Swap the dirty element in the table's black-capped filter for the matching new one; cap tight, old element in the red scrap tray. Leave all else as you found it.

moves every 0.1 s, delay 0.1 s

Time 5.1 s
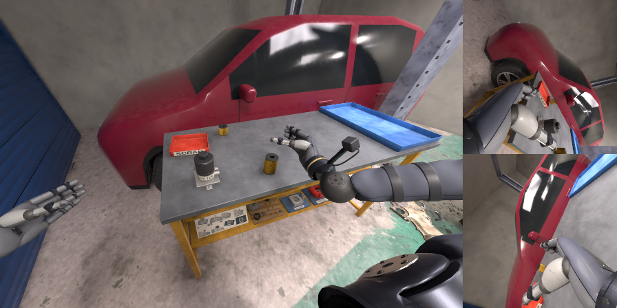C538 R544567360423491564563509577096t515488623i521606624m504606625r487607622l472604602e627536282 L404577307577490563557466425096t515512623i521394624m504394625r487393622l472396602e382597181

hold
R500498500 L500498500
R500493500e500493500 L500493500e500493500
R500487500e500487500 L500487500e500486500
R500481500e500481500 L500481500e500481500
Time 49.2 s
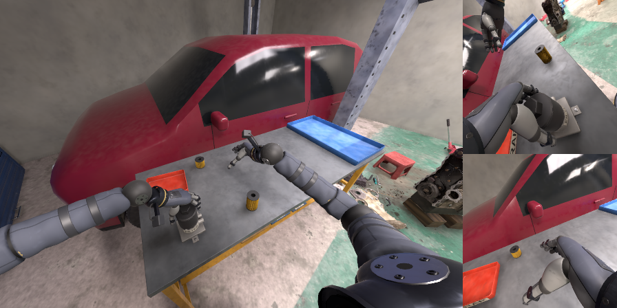C538 R503610381430570514520500598096t515488623i521606624m504606625r487607622l472604602e593606306 L457639331499600500417499444091t515507624i521400626m504400626r487400622l473403606e385576261

L499500500500543500500
L500499501500547500500
L500500500499549500500e533503529
L500500501500550500500
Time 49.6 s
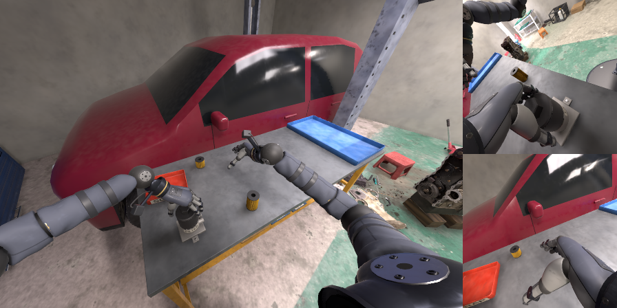C538 R503610381430570514520500598096t515488623i521606624m504606625r487607622l472604602e593606306 L457639331499600500400499503091t515507624i521400626m504400626r487400622l473403606e393579269

L500500501500551500500
L500500500500551500500e545492530
L500500501500551501500
L499499501500536501500
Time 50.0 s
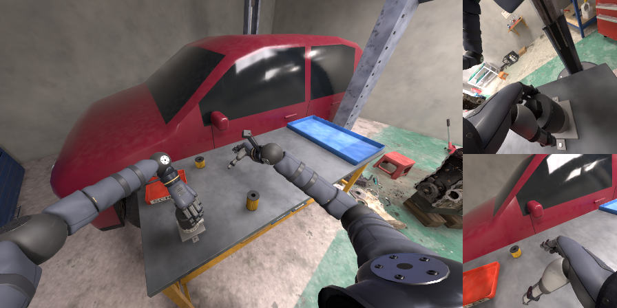C538 R503610381430570514520500598096t515488623i521606624m504606625r487607622l472604602e593606306 L457639331501600500429501571091t515507624i521400626m504400626r487400622l473403606e410577282

L500500500500515501500
L498500500
Lt500497500i500501500m500501500r500501500l499502501
Lt500489500i500510500m500510500r500509500l500510503
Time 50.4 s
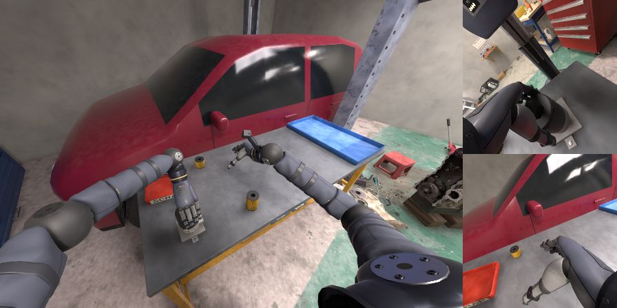C538 R503610381430570514520500598096t515488623i521606624m504606625r487607622l472604602e593606306 L457639331500600500455501589091t515507624i521400626m504400626r487400622l473403606e418576286

Lt500487500i500511500m500512500r500511500l500512503
Lt500488500i500510500m500512500r500511500l500506501
Lt500496500i500499500m499503500r500505500l499498499
Lt501477499i499510500m500505499l499493498
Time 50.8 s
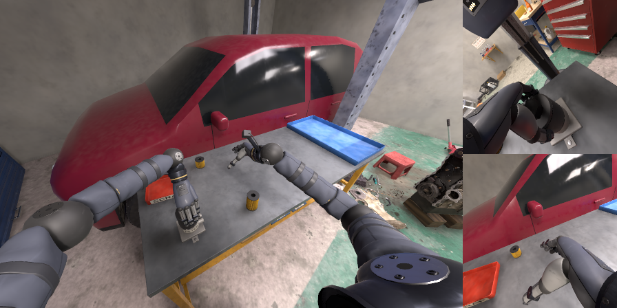C538 R503610381430570514520500598096t515488623i521606624m504606625r487607622l472604602e593606306 L457639331500600500455500589072t515497624i521409626m505409626r487410622l474417611e418576286

Lt502456493i499521500m500511499
Lt504446486i499529498m500515498
L501499500500501500500m500516498
L501499499t505447484i499532496m500519497r500503500l499499499
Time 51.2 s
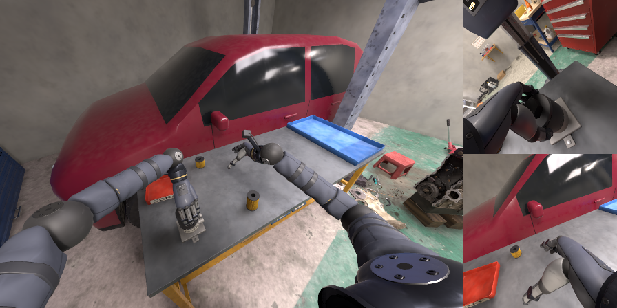C538 R503610381430570514520500598096t515488623i521606624m504606625r487607622l472604602e593606305 L457639331500600500455500589069t515493625i521409626m504408625r487412622l473413610e418576286

L501499499500500500500t504448484m501520497
L501499498500492500500
L501499498500481500500r500507499
L501499498500467500500t503451486i498530497m500519498e471503486
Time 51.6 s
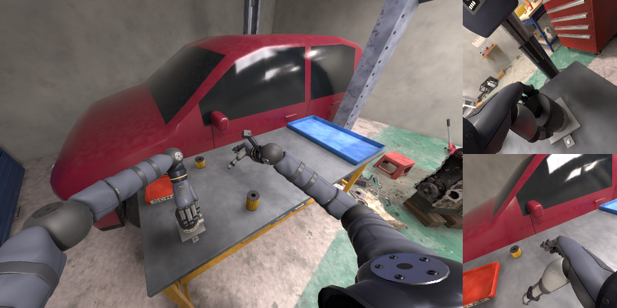C538 R503610381430570514520500598096t515488623i521606624m504606625r487607622l472604602e593606305 L457639331499600500452500588069t515492625i522409626m504408625r487413622l473416611e417576286

L501499498500454500500t503454488i498528497m500518498
L501499499500447500500t502457490i498526498m500516498
L501499499501446500500t501459491i499524498m501515498e455503467
L501500500501446500500t501461492r501504500
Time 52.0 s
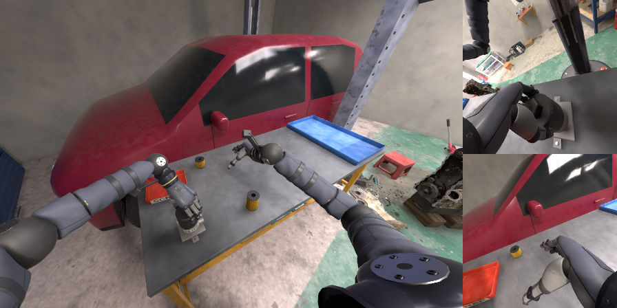C538 R503610381430570514520500598096t515488623i521606624m504606625r487607622l472604602e593606306 L457639331499600499410499543069t516493625i521409626m504408625r487415621l473416611e402578277

L501500500501447500500t500462492i499523498r501503500e465489471
L500500500501452500500i499523499m501514499e473482478
L500500501500459500500t500459491i499524498m501515498r501505500
L500500501500464500500t501457490i499526498m501516498
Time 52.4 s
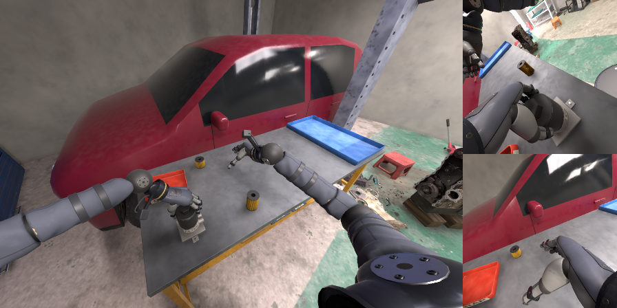C538 R503610382430570514520500598096t515488623i521606624m504606625r487607622l472604602e593606306 L458639331499600500405499468069t516493625i521409625m504408625r487414621l473416611e387574265

L500500501500465500500t501454489i499527498m500517498e493498492
L500500501500465500500r500505500e497519490
L500500501500464500500e502536489
L500500501500459500500e511548491
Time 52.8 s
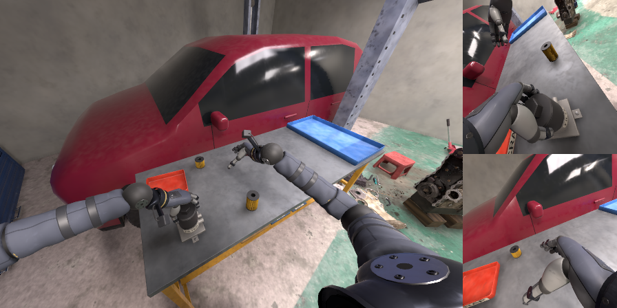C538 R503610381430570514520500598096t515488623i521606624m504606625r487607622l472604602e593606306 L458638330500600500434499425069t516493625i522409625m504408625r488414622l473416611e383575260

L500500502500452501500e519545499
L499500502500447501500t501455489
L499500502501445501500
L498500502501451501500t499477498i499513500m500508500r500502500l500498499
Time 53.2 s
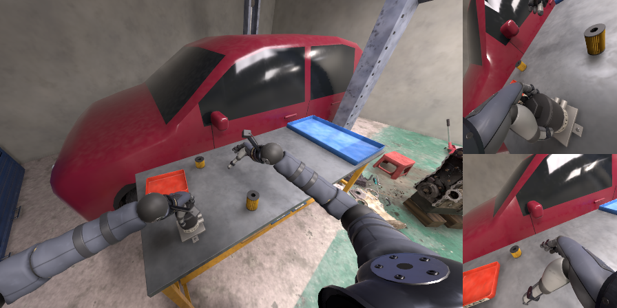C538 R503610381430570514520500598096t515488623i521606624m504606625r487607622l472604602e593606306 L458638331500600499497499400069t516493625i522409625m504408625r487415622l473416611e391592260

L498500501500462500500t500499500i500499500m500500501r500499500l500500501e528512517
L498500500500476500500t500501500i500498500m500498500r500498500l500498500
L498500500500490501500t500502500i500497500m500497500r500497500l499496499
Lt500502500i500496500m500496500r500496500l500496499
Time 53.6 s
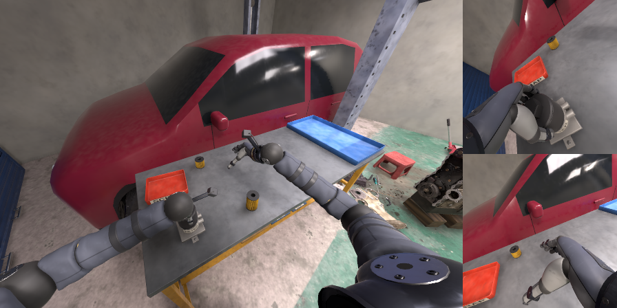C538 R503610381430570514520500598096t515488623i521606624m504606625r487607622l472604602e593606305 L458638331500600500552500414073t516496624i522408625m504407626r487414622l473416611e402599266

Lt499509499i500493500m500493500r500492500l500492497
Lt499514499i499490500m500489500r500488500l500489496
Lt499511499i499494500m500494499l500491497
Lt499503500i499500500m500499499l499492497
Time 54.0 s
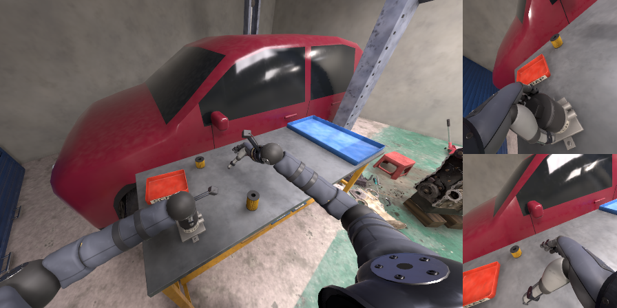C538 R503610381430570514520500598096t515488623i521606624m504606625r487607622l472604602e593606306 L458638331500600500553500415090t516505624i522400625m504400626r487405622l473409608e403599267

L500500499500503500500t500497501m500504500l499496498
L500500499500509500500t500497501m500503500
L500500499500522500500
L499500499499538500500l500497499
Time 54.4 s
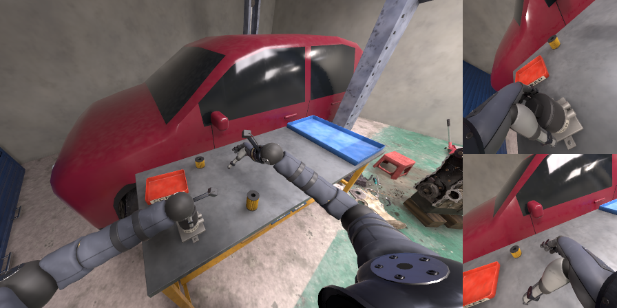C538 R503610381430570514520500598096t515488623i521606624m504606625r487607622l472604602e593606306 L458638331499600500548500412092t515507624i521400625m504400625r487400622l472403606e402598266

L499500499499549500500e465479480
L499500499500552499500
L499499499500550499500
L499499499500545499500e482471495
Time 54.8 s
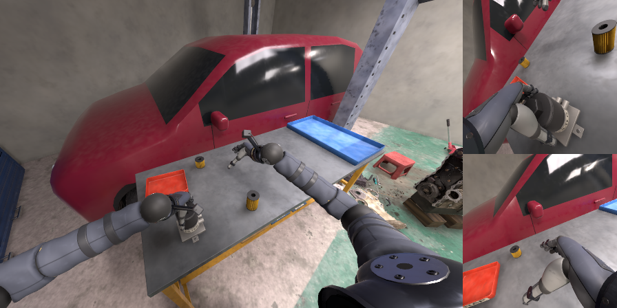C538 R503610381430570514520500598096t515488623i521606624m504606625r487607622l472604602e593606306 L458639331499600499484499401092t515507625i521400625m504400625r487400622l472400605e389591259

L499499500500541499500
L499499501500539499500
L499500500500539499500
L499499501500540499500
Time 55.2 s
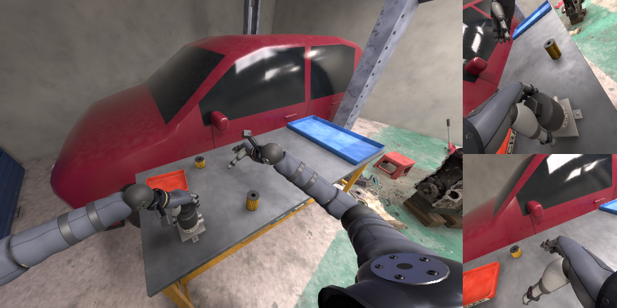C538 R503610381430570514520500598096t515488623i521606624m504606625r487607622l472604602e593606306 L458639330499600499429498430091t515507625i521400625m504400625r487400622l472400605e384581259

L499499501500542499500
L500499500500545499500
L500500500500548500500
L500500500500551500500
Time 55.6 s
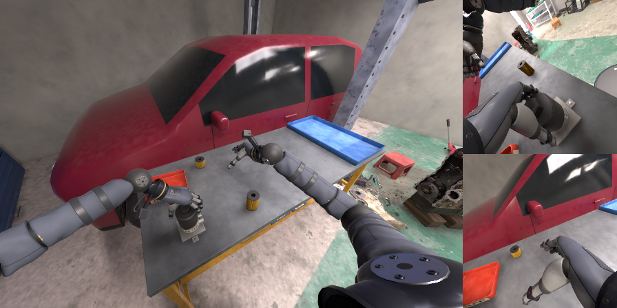C538 R503610381430570514520500598096t515488623i521606624m504606625r487607622l472604602e593606306 L457638331499600500401499485092t515507625i521400625m504400625r487400622l472400605e390582265

L500500501500552500500e540494535
L500500501500553500500e543486535
L500500501500553501500
L500500501500550501500
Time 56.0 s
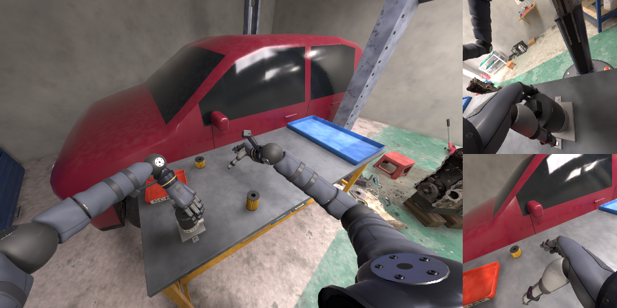C538 R503610381430570514520500598096t515488623i521606624m504606625r487607622l472604602e593606306 L457638331500600500419500558092t515507625i521400625m504400625r487400622l472400605e406580279

L500500500500533501500
L499499500
L497500500500502501500
Lt500498500i500504500m500504500r500503500
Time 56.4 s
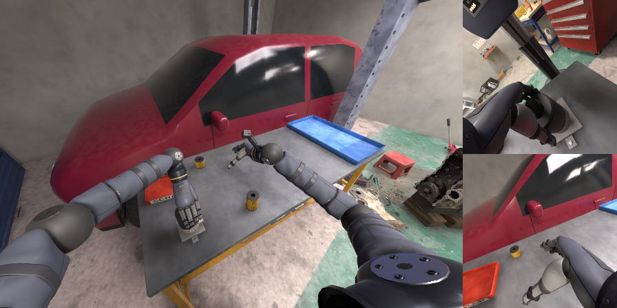C538 R503610381430570514520500598096t515488623i521606624m504606625r487607622l472604602e593606306 L457638331500600500456500590092t515507625i521400625m504400625r487400622l472400605e418577286

L500500500t500489500i500512500m500512500r500511500l500507503
Li500512500m500512500r500512500
Lt500490499i500511500m500512500r500511500l500507503
Lt500491499i500498500m500499500r500505500l500509502
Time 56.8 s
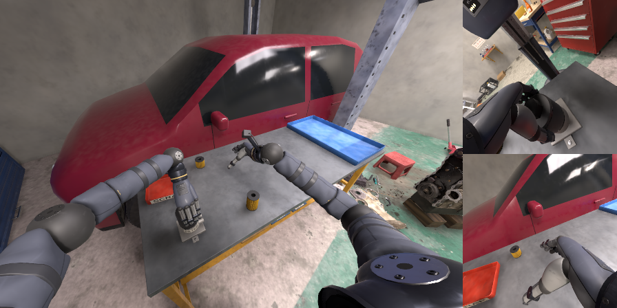C538 R503610381430570514520500598096t515488623i521606624m504606625r487607622l472604602e593606306 L457638331500600499456501590074t515498625i521409625m504409625r487409622l472405607e419577286

Lt500484500i499508500m500504499r500503500l500506502
Lt502463496i499520499m500510499
Lt504447488i499532497m500518498
Li499531496
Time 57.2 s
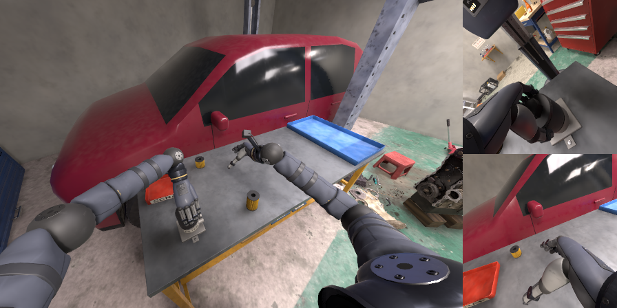C538 R503610381430570514520500598096t515488623i521606624m504606625r487607622l472604602e593606305 L457638331500600499456501590070t515495624i521410625m504409625r487414622l472412609e419577286

Lt504447485i499534495m500521497r500504500l500503500
L500499499500499500500
L500499499500490500500m501520497r501508499e491498497
L500499499500478500500
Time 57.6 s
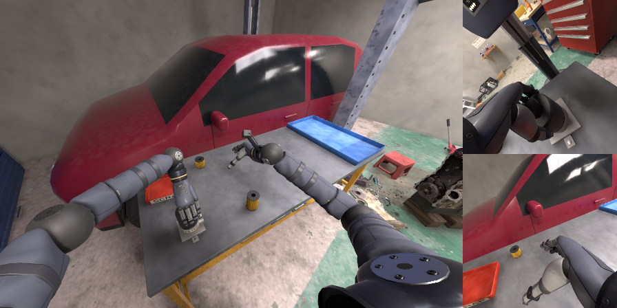C538 R503610381430570514520500598096t515488623i521606624m504606625r487607622l472604602e593606305 L457638331500600500454500589069t516493625i521410625m503409625r487415622l472415609e418577286

L500499499501465500500
L500499499501455500500e459507476
L500499499500450500500
L500499499500448500500
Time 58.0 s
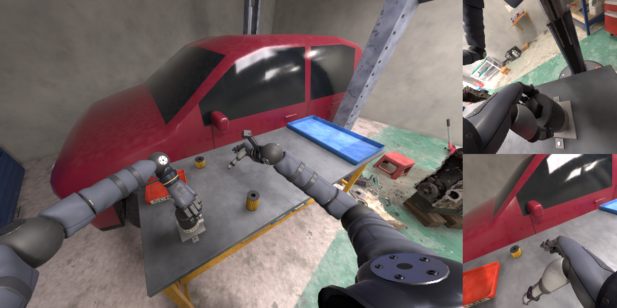C538 R503610381430570514520500598096t515488623i521606624m504606625r487607622l472604602e593606306 L457638331499600500414499550069t517493625i522410625m504409625r487416621l472415609e406579279

L500499499501448500500e461500468
L500500500501449500500
L500500500501454500500
L500500500501459500500
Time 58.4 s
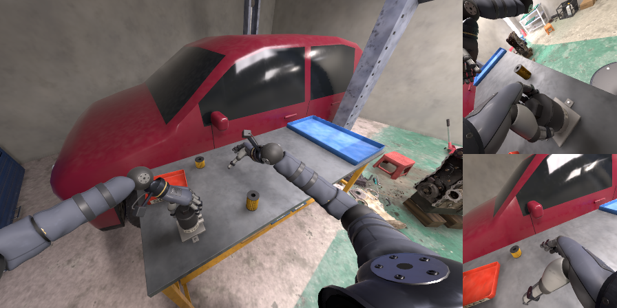C538 R503610382430570514520500598096t515488623i521606624m504606625r487607622l472604602e593606306 L458638331500600500403500477069t517493625i522410625m504409625r487416621l472415609e390580266

L500500500500462500500
L500500500500462500500t501448485r500507500e493507488
L500500500500462501500e501527488
L500500500500459501500
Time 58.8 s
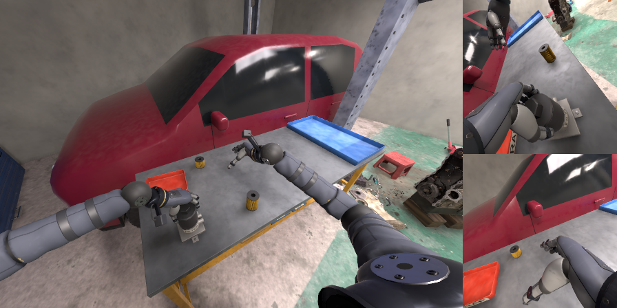C538 R503610381430570514520500598096t515488623i521606624m504606625r487607622l472604602e593606306 L458638330500600500436500423069t516493625i522410625m504409625r487416622l472415609e384583258

L499500501500456500500
L499500501500453500500
L499500501500450501500
L499500501500454501500
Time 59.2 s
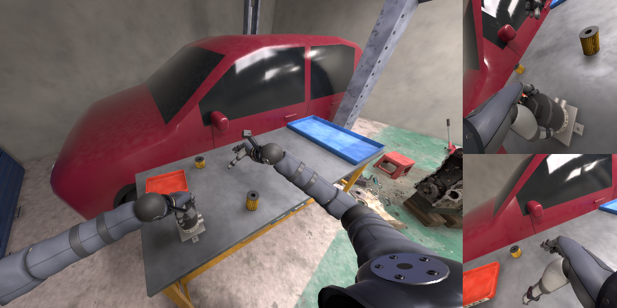C538 R503610381430570514520500598096t515488623i521606624m504606625r487607622l472604602e593606306 L458638331500600500500500400069t516493625i522410625m504409625r487416622l472415609e391593260

L498498501500466500500
L498496501500477500500
L499495500500482501500
L500495500500486501500
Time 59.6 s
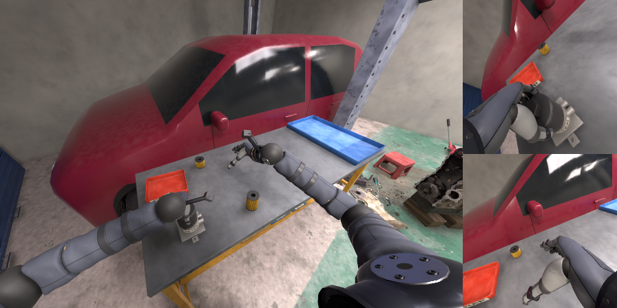C538 R503610381430570514520500598096t515488623i521606624m504606625r487607622l472604602e593606306 L458637331500600500537500407069t516494625i522411625m504410625r487416622l472415609e398597264

hold
hold
L500500499500500500500
hold
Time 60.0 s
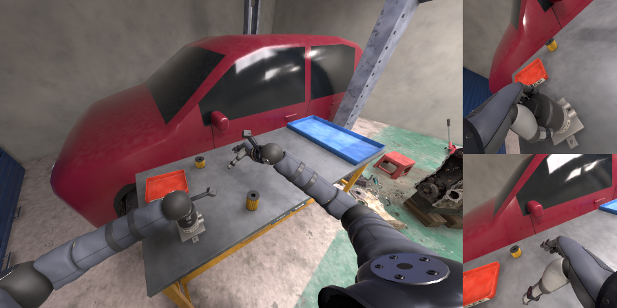C538 R503610381430570514520500598096t515488623i521606624m504606625r487607622l472604602e593606306 L458636331500600500546500411069t516494625i522411625m504410625r487416622l472415609e401598266

hold
R498501494t500506501i500494501m500493500r500493500l500495503 L500491500
R494502487500499500500t500512501i500488501m500488500r500488500l500491505 L500481500
R491503480500497500500t500512501i500488501m500488500r500488500 L500473500e498486508
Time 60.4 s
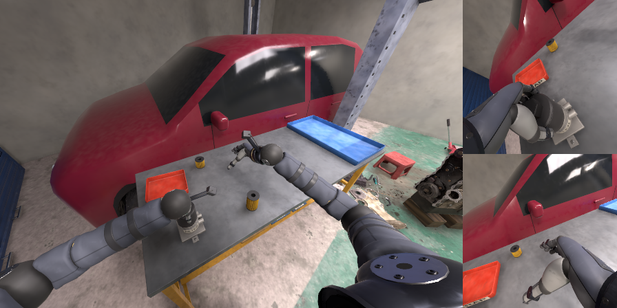C538 R502611380430570514519500598096t515491624i521602625m504603625r488603622l472602604e593606305 L458634331500600500546500411069t516494625i522411625m504410625r487416622l472415609e401598266

R489504475500497500500t500506500i500495500m500495500r500495500l500496502 L500469500
R487506470500497500500r500496500l501497501 L500466500t501447485m501520497r502507499
R484507466500496500500t500510501i500495500m500497500 L498468499
R483508465500495499500t500502500i500498500 L485476500
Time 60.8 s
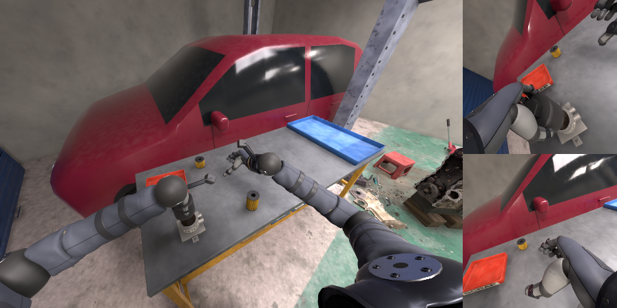C538 R497613368429570511515500599079t515500624i521594626m504595625r488594622l472595607e594609302 L458620331500600500546500411069t516494625i522411625m504410625r487416622l472415609e401592270

R482508465500495499500t500511500i500496500 L470486500
R481508466500495500500t500497500i500501500l500499501 L458495500
R480510466499495500500t500497500e494509493 L452500500e469493473
R480511467500495499500l500499500e492510494 L452506501e471494470
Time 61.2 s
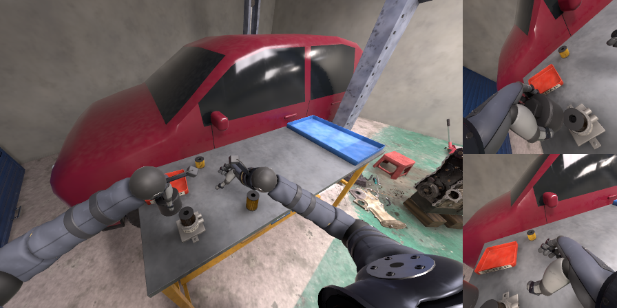C538 R489616353429570506508500600069t515506625i521590626m504592625r488592622l473594608e592614298 L444615331500600500546500411069t515494625i522411625m504410625r488416622l472415609e393588265

R480512468500495499500e489512493 L455513501e476498470
R479514470500495500500e487514492 L463526500
R478515473500496500500l499503499e486514492 L472535500
R479515477500496499500 L481538500
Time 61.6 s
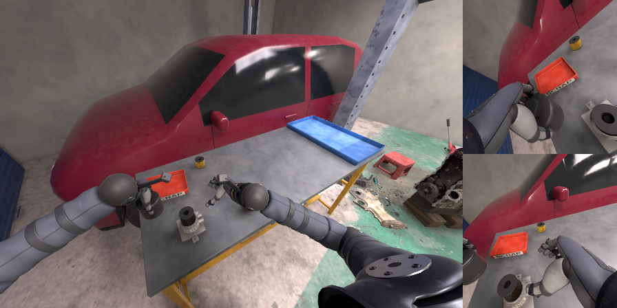C538 R480622339429571501501499600073t515503625i521591626m504591625r488592622l473589609e587619295 L426624332500600500546500411069t515494625i522411625m504409625r488416622l472415609e383587252

R481514482499496499500 L487534500
R486512488499497500500 L492525500
R490509493500498500500 L495516500
R495505496 L498507500
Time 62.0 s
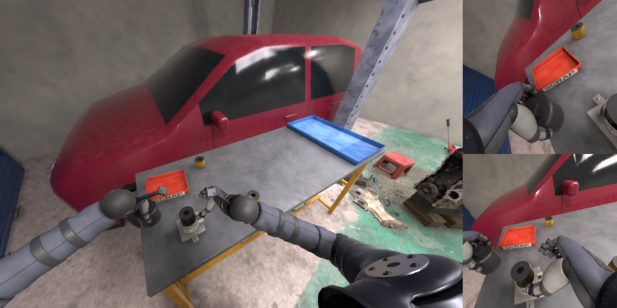C538 R473628332430571497496500600073t515503625i521591626m504591625r488592622l473592608e582624293 L421637332500600500546500411069t515494625i522411625m504409625r488416622l472415609e382592246

L500502500
Lt503447485i498533495
hold
R499501500t500502500i500497500m500496500r500496500l500498501
R495506500t500503500i500496500
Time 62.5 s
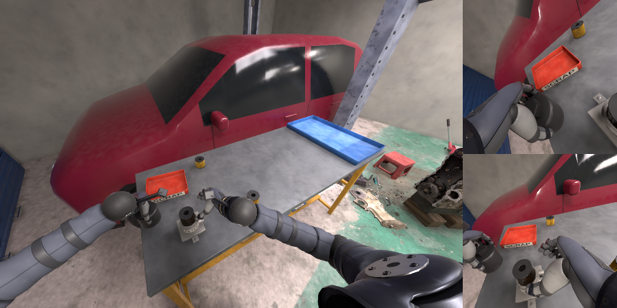C538 R472629332430572497495500600073t515503625i521591626m504591625r488592622l473592608e581624292 L421638332500600500546500411069t515494625i522411625m504410625r488416622l472415609e382593245

R489512500
R484517499t500510500i500495500m500497500
R481520499t500501500i500499500m500499500
R482520499t500509500i500495500m500497500
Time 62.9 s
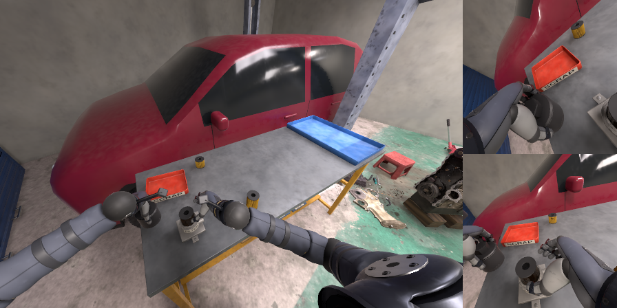C538 R467634331430572497495500600062t515509625i521586626m504587625r488588622l473590609e577627291 L421638332500600500546500411069t515494625i522411625m504410625r488416622l472415609e382593245

R483519499t500501500i500497500m500496500r500496500l500497500
R487514499t500502500i500496500m500495500r500495500l500496500
R492509499t500503500i500495500m500495500r500495500l500496500
R496504500m500495500r500495500l500496500 Lt504447485r500507499
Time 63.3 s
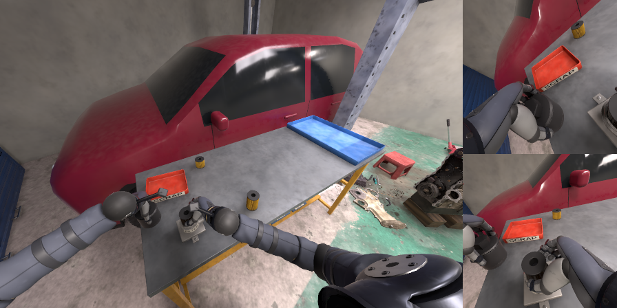C538 R460642331430572497495500600054t515512625i521582626m504582625r488584622l473586609e570630288 L421638332500600500546500411069t515494625i522411625m504410625r488416622l472415609e382593245

R499501500i500500499m500495500r500495500l500495500
Rt500498500i500501500m500495500r500495500
Rt500508499i500495500m500498500r500494500l500494500
Rt502529493i500484498m500493498
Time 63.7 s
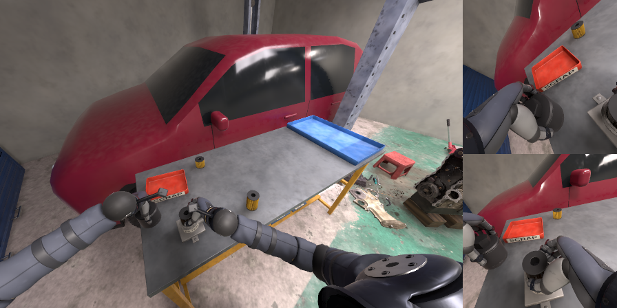C538 R460642331430572497495500600052t515513625i521582625m504579626r488579622l473581609e570630287 L421638332500600500546500411069t516494625i521410625m504410625r487416622l472415609e382593245

Rt504547483i499474494m500487496
Rt505550480i499472493m500485495
Rt506550479i499469492m500481495r500498500l500498500
R500499501i499468491r500496500l500496500
R500494501e501497505
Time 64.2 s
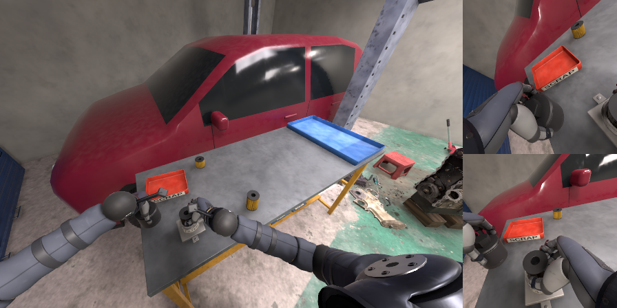C538 R459642331430572497495500600046t514518624i521580625m503579625r488575622l473576609e570630288 L421638332500600500546500411069t516494625i521410625m504410625r487416622l472415609e382593246

R500486501m501481495
R500475500r500492498
R501467499
R501461499
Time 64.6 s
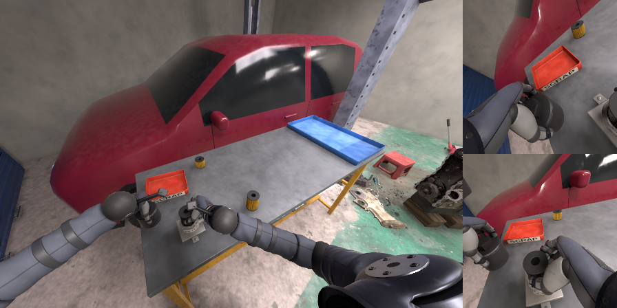C538 R460638331431572497496500600046t514517624i520580625m503578625r487572622l473573609e569629289 L421638331500600500546500411069t516494625i521410625m504410625r487416622l472415609e382593245

R501462500e492493515
R500464502e491492517
R498469506e488492517
R490484519500501500500t504550478i500468491r501498500e484492516
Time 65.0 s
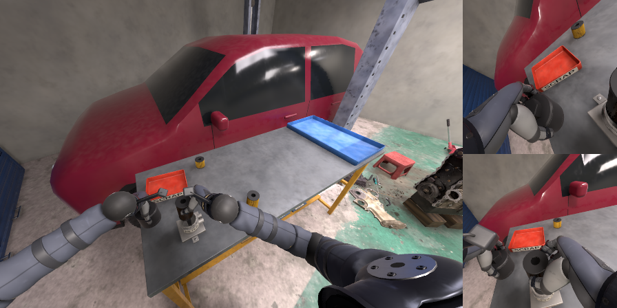C538 R459622332430571497496500600046t516517625i520580625m503578625r487570621l473573609e565627296 L421638332500600500546500411069t516494625i521410625m504410625r487416622l472415609e382593245

R482496533500502500500e481492516
R478503541499502500500e479491515
R477506544500502500500t503550478r500499500e477491514
R477510544500502500500e477490513
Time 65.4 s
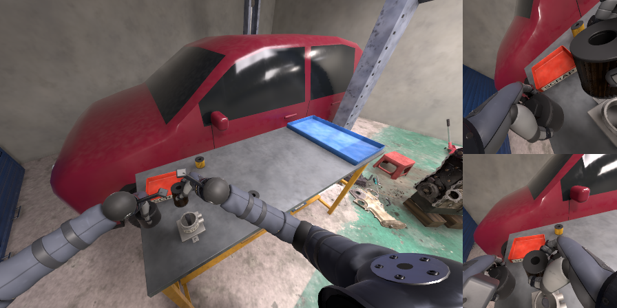C538 R453619344430571498497500600046t517517625i520580625m503578626r487570621l473573609e557623303 L421638332500600500546500411069t516494625i521410625m504410625r487416622l472415609e382593245

R478514543500502500500e477490512
R478518542500502500500e476490510
R478522541501502500500e475490508
R480523539501502500500e475489507
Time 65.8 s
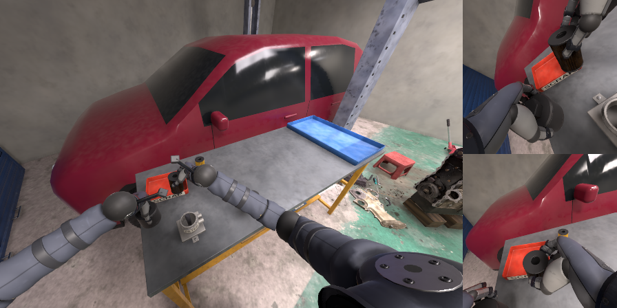C538 R442624363430571499500501600046t516517624i520580625m503578626r487570622l473573609e546618308 L421638332499600500546500411069t516494625i521410625m504410625r487416622l472415609e382593245

R483523534500502500500e476489506 Lt502447485r502507499
R487519526500502500500e480491505
R491514517e485494503
R496507508t503550478m502481494r501499500e492497501
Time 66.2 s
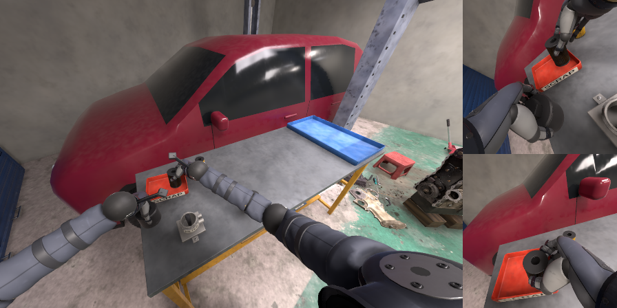C538 R435633378430571501502501600046t516517624i520580625m503578626r487570622l473573609e537613311 L421638332500600500546500411069t516494625i521411625m504410625r487416621l472415609e382593245

Re498499500
R501500500
hold
R500502500
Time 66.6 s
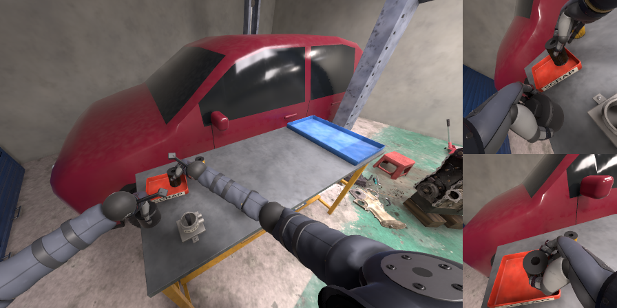C538 R433635380430571502502500600046t515517624i521580625m504578626r488571622l473573609e534612312 L421638332500600500546500411069t516494625i521411625m504410625r488416621l472415609e382593245

R499509499501500499500
R499518498502500498500
R498523497503500497500
R498524497503500497500
